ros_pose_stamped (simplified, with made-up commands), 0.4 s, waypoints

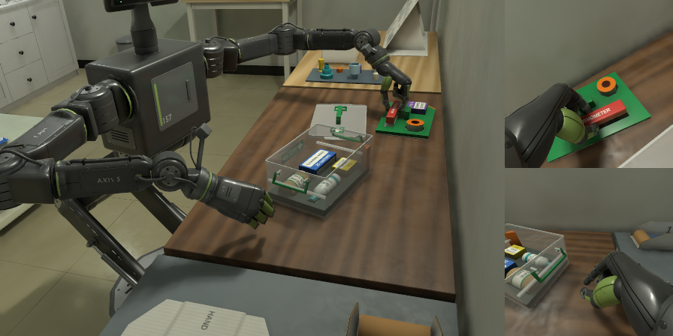R 482 -195 838, 8 61 -79, 99 2 11, 0, tips 15 37 124, 16 57 126, 6 44 75, -10 40 66, -21 39 59. L 543 471 824, 5 -26 -97, -99 -16 0, 9, tips 15 -29 124, 15 -63 125, 7 -44 63, -10 -42 56, -22 -41 51. Base. Camera 928 -879 1396, -49 72 -49, 84 53 -6
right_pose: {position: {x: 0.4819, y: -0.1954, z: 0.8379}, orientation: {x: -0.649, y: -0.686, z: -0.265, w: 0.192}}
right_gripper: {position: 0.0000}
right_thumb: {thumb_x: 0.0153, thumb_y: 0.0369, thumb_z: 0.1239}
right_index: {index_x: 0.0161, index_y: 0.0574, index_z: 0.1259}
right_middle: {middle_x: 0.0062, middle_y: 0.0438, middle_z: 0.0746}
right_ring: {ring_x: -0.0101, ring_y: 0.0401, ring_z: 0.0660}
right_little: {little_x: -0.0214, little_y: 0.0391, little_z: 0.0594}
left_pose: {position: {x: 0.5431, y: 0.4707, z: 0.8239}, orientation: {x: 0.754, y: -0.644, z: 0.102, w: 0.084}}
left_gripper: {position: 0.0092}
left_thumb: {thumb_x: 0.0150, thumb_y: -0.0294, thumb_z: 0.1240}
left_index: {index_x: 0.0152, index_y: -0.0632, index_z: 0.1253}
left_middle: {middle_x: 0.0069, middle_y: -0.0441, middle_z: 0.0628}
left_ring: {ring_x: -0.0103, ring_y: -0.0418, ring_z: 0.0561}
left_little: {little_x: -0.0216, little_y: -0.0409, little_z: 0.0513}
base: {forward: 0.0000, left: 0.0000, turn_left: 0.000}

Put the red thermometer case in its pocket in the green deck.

right_pose: {position: {x: 0.4819, y: -0.1954, z: 0.8379}, orientation: {x: -0.649, y: -0.686, z: -0.266, w: 0.193}}
right_gripper: {position: 0.0002}
right_thumb: {thumb_x: 0.0150, thumb_y: 0.0368, thumb_z: 0.1241}
right_index: {index_x: 0.0157, index_y: 0.0574, index_z: 0.1250}
right_middle: {middle_x: 0.0061, middle_y: 0.0438, middle_z: 0.0739}
right_ring: {ring_x: -0.0102, ring_y: 0.0402, ring_z: 0.0657}
right_little: {little_x: -0.0207, little_y: 0.0389, little_z: 0.0597}
left_pose: {position: {x: 0.5441, y: 0.4693, z: 0.8237}, orientation: {x: 0.754, y: -0.644, z: 0.102, w: 0.084}}
left_gripper: {position: 0.0000}
left_thumb: {thumb_x: 0.0160, thumb_y: -0.0427, thumb_z: 0.1202}
left_index: {index_x: 0.0171, index_y: -0.0500, index_z: 0.1214}
left_middle: {middle_x: 0.0069, middle_y: -0.0442, middle_z: 0.0628}
left_ring: {ring_x: -0.0105, ring_y: -0.0420, ring_z: 0.0557}
left_little: {little_x: -0.0211, little_y: -0.0409, little_z: 0.0513}
